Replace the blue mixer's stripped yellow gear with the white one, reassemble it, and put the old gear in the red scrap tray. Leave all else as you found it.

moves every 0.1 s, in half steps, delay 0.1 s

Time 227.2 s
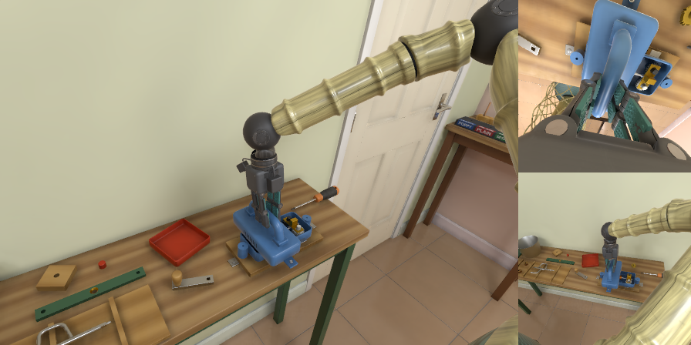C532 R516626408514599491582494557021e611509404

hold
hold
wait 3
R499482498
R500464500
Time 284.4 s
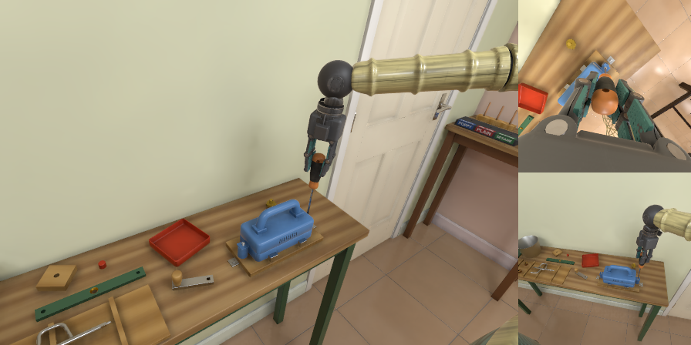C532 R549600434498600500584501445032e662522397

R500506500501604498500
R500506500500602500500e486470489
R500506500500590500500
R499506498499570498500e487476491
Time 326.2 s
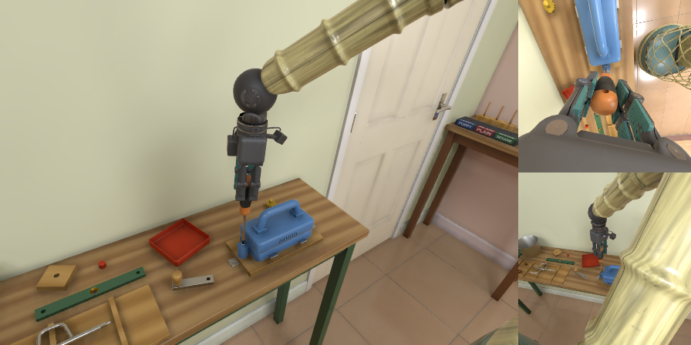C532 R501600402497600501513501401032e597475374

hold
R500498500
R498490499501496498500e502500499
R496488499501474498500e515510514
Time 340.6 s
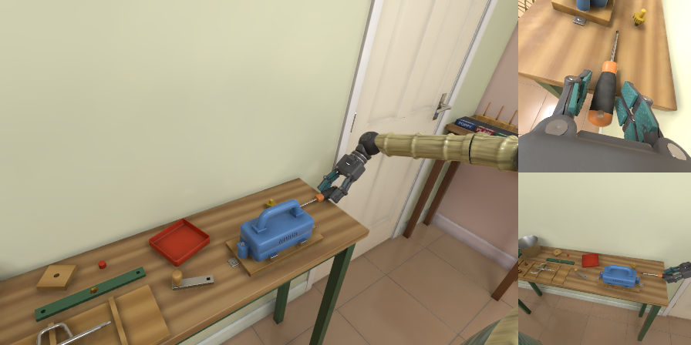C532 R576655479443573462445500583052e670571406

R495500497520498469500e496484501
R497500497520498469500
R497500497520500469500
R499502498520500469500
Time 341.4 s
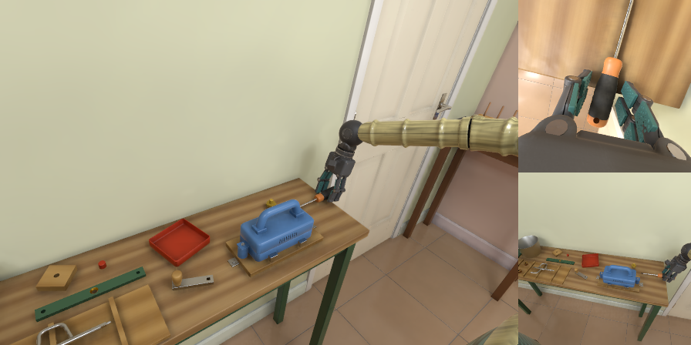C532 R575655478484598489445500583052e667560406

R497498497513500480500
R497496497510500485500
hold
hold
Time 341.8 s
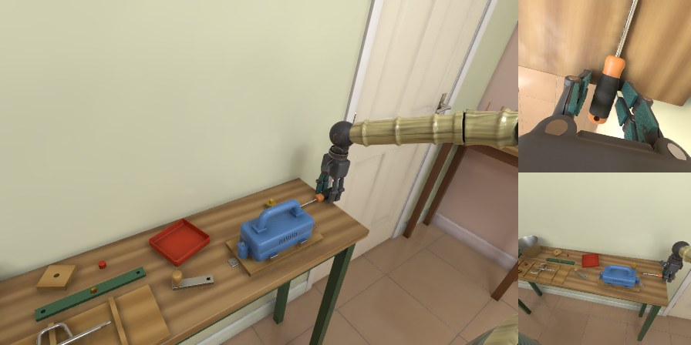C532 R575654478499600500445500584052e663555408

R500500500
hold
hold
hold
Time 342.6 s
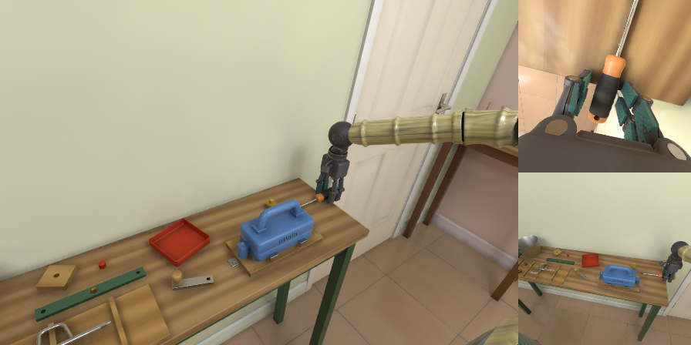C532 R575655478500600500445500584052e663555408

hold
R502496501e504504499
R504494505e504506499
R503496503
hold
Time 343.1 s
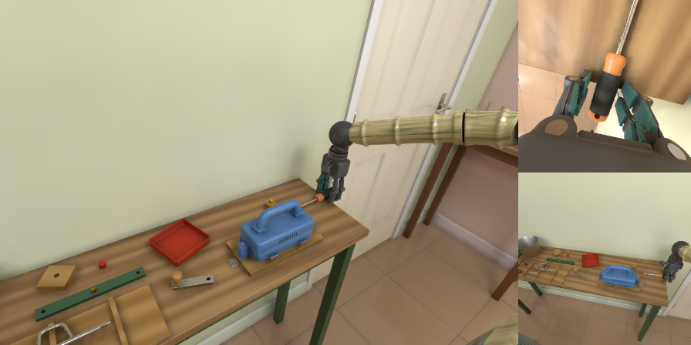C532 R576654479500600500445500584052e663555408

hold
R499498498500500500460
R499498498500500500460
R499498498500500500460
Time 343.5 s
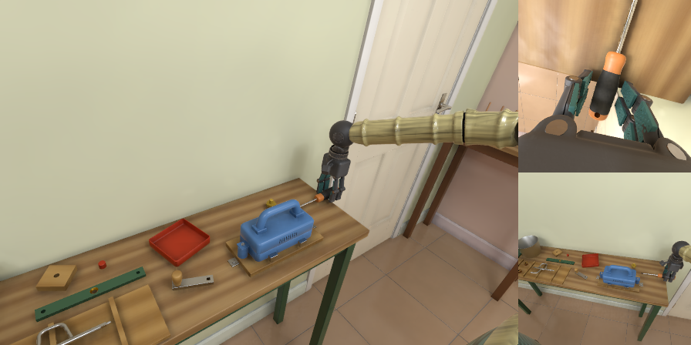C532 R576654479500600500445500584044e663556408

R498498499500500500465
hold
hold
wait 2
R499480498
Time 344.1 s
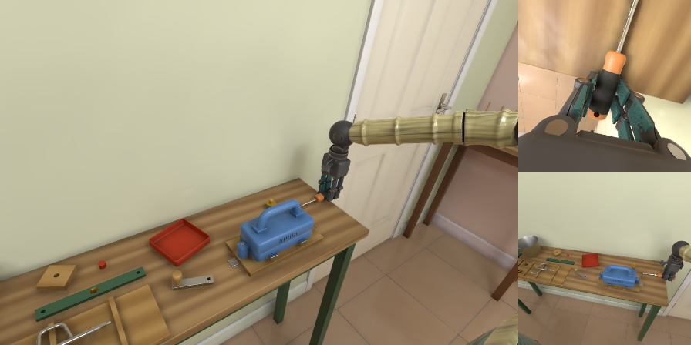C532 R576654479500600500445500584033e663556408

R499460498
R499442496
R498438492500504500500
R498448480499514498500
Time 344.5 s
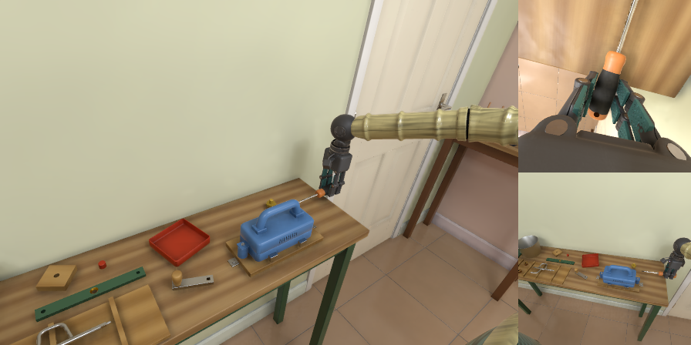C532 R576647479500600500445500584033e665554406

R499466463499524498500e525502486
R500484450500530500500e529508485
R501496446500532500500e532508482
R498500444498534501500
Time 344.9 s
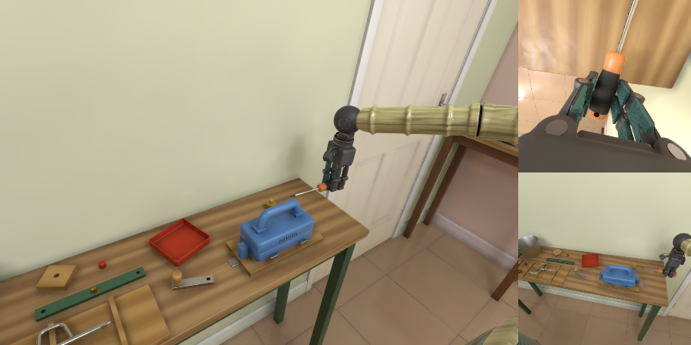C532 R576640472500600501459500591033e670553403

R498502442498536501500
R498500442500536500500
R501504446500534500500
R498518457498526501500
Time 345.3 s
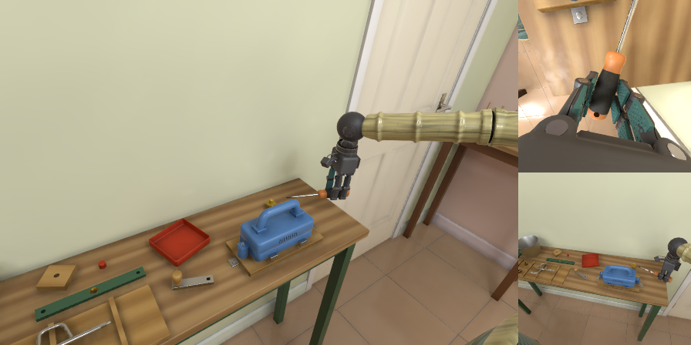C532 R575640460501600501485499599033e676554400

R497536470498518501500
R500546485
R501546496
R499538498
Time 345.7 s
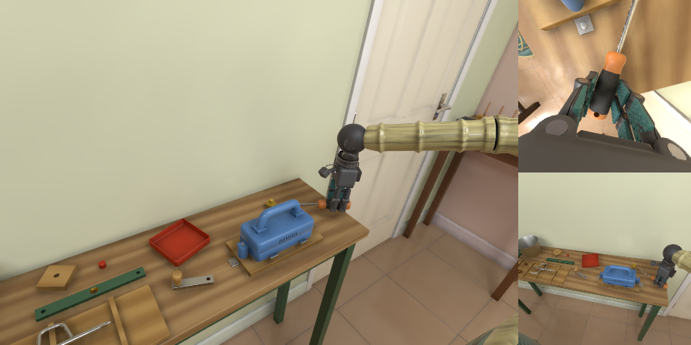C532 R575647453501600500499500600033e677556399

R499532498
R499516498
hold
hold
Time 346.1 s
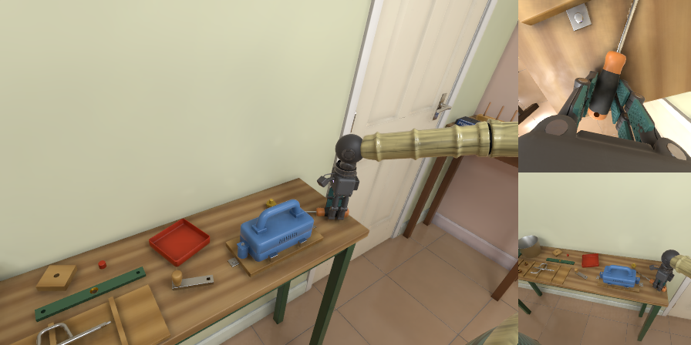C532 R576654453500600500499500600033e676557400

R498500499
R498502499
R499498498
hold
hold
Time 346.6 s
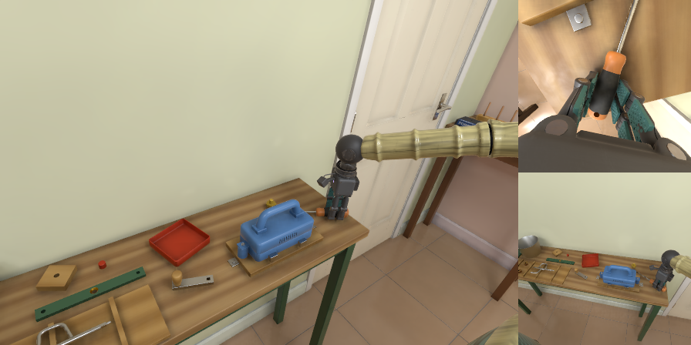C532 R575654453500600500499500600033e676557400

hold
hold
hold
R498498501500500500519
hold
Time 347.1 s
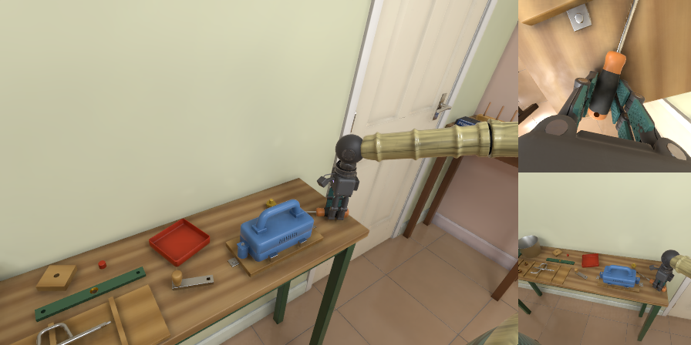C532 R575654453500600500499500600034e676557400

hold
R499500498
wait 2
R499496498
R499480498
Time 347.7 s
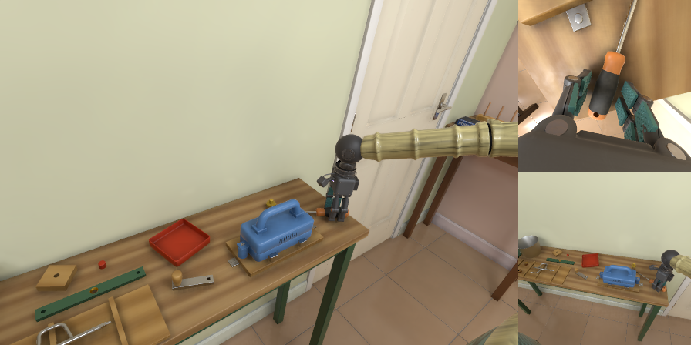C532 R575654453500600500499500600053e676557401

R499460498
R499442498
R498430499
R490420501500498500500
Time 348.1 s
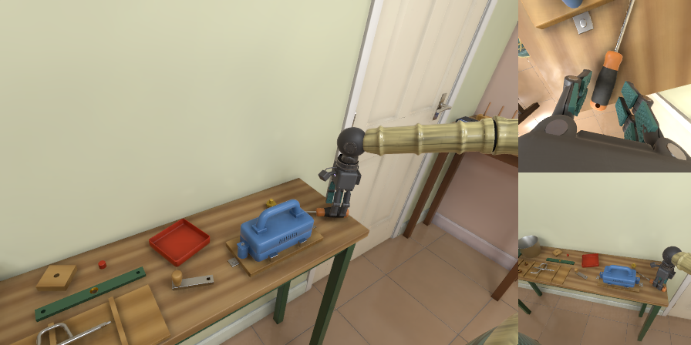C532 R575647453500600500499500600053e677556399

R478422502500494500500e492478500
R446450508500482500500e456466521
R416480512499472498500e422456540
R400496515499468498500
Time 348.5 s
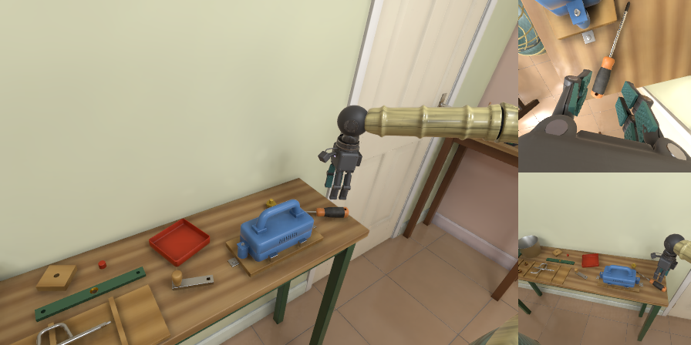C532 R570632454500600500492500600053e674550400

R400500513500466500500
R400498513502466499500
R400500513502466499500e404478535
R398502513501466502500e407490531
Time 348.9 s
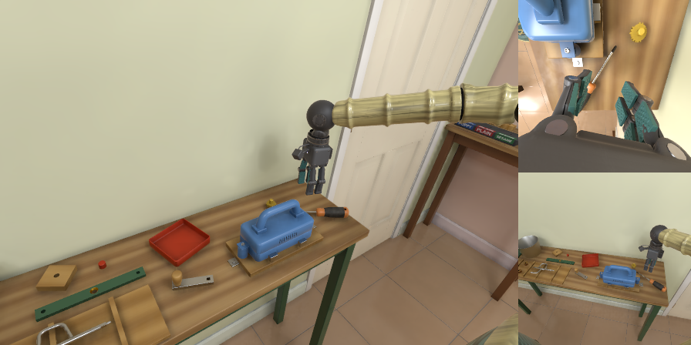C532 R549631457501600500468500595053e653541409

R404506514501466502481e412496528
R426520509502474501500
R452536506502484501500
R476540503501492502500
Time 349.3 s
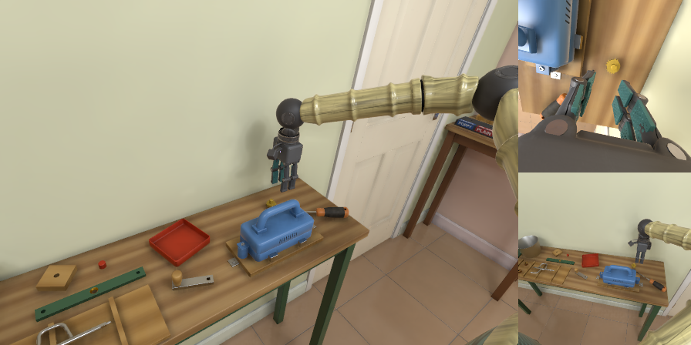C532 R529634460501600501447500585032e634540415

R494534502
R500520500
hold
hold
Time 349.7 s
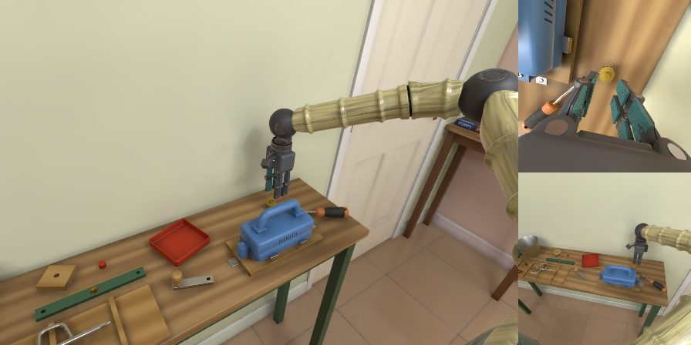C532 R526641461501600501444500583034e629542417

hold
hold
hold
R502500499
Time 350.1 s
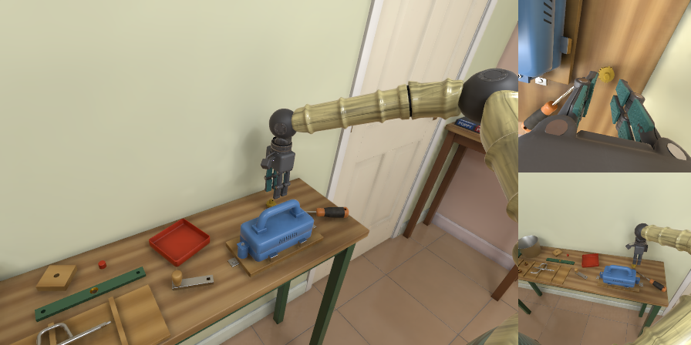C532 R525641461500600501444500583034e629542417

hold
hold
hold
R498514501500500500490
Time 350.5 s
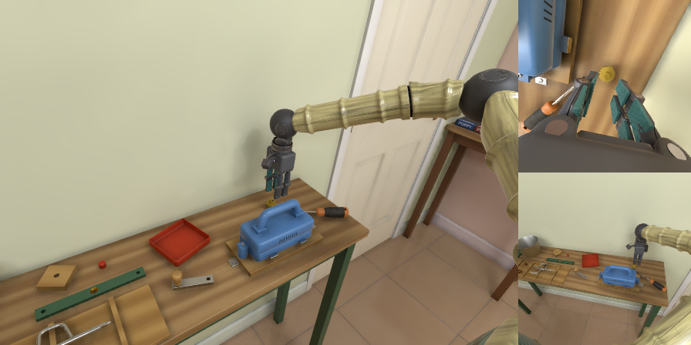C532 R526641461500600501444500583034e630542417

R498528501
R500534500e493518506
R500528500e495516506
R500514500e497508503
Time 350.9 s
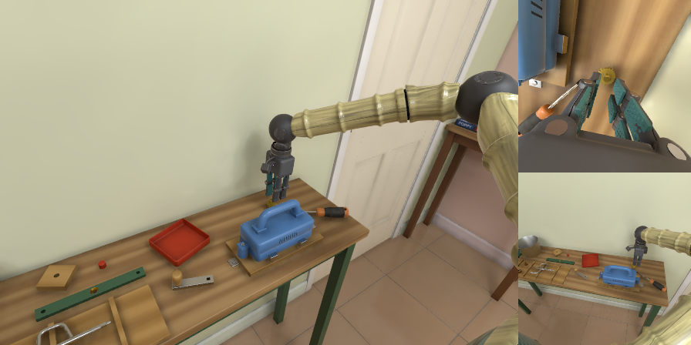C532 R526646461501600501444500583024e628544418

R499502498e498500501
Re500502500
R499500498500500500484
hold
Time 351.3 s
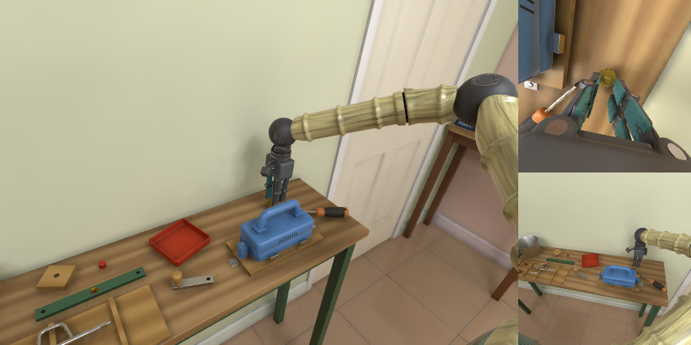C532 R526648461500600501444500583024e628545418

hold
hold
R499498498
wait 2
R500482500
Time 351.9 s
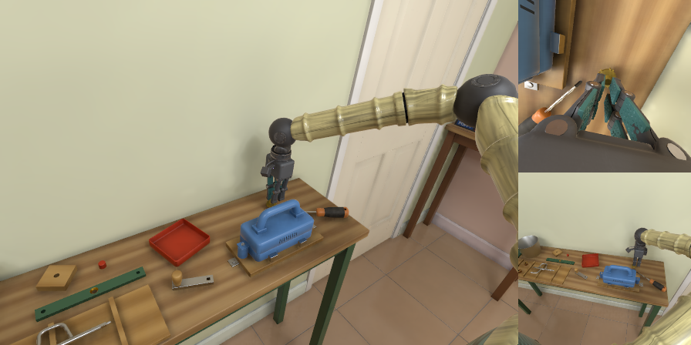C532 R526648461500600501444500583011e628545418

R498462499
R497438497
R491428492e506474492
R468440476e486476496
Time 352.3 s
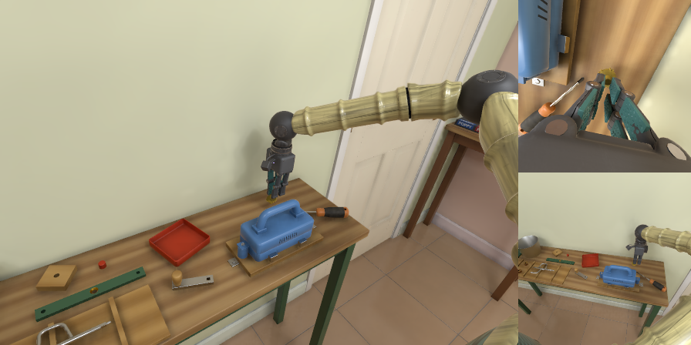C532 R526641461500600501444499583011e629542417

R442466459e459478502
R424486447e443482504
R419496443e433484505
R419500438e433490505
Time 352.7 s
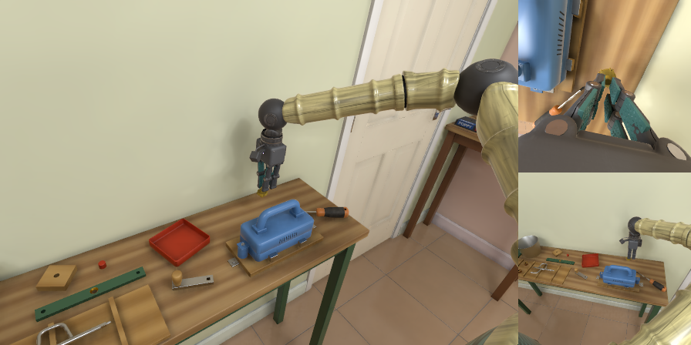C532 R515632453501600501444500583011e623537416

R420500440500500500500e430490504
R418500441e429488500
R418498441e427490499
R418498441e426492497
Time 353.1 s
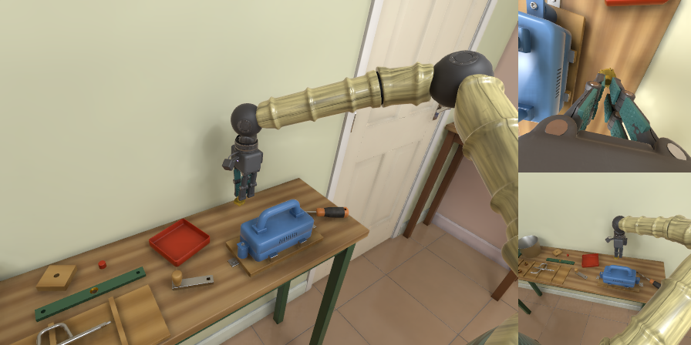C532 R497632440501600501444500583011e607534417

R420498442e426492495
R420502440e425496493
R418500441e424494489
R418498441e423496487
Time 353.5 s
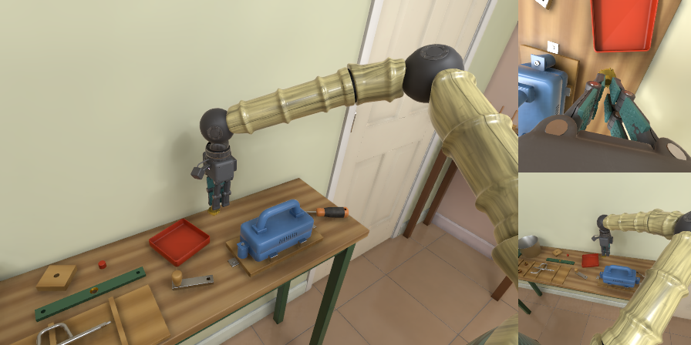C532 R479632428501600501444500583011e590532416

R422500442e425500487
R436516452e435508490
R455530467
R477534484
